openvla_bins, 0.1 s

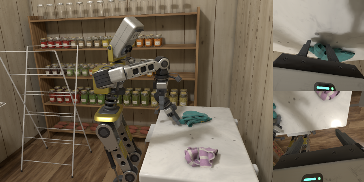R 131 62 1198, 4 95 30, -13 30 -94, 110. L 275 196 1543, 60 79 12, 22 -31 93, 52. Base. Camera 1535, -4 -95 -30

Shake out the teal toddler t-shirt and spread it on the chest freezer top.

128 128 128 128 128 128 255 128 128 128 128 128 128 121 128 128 128
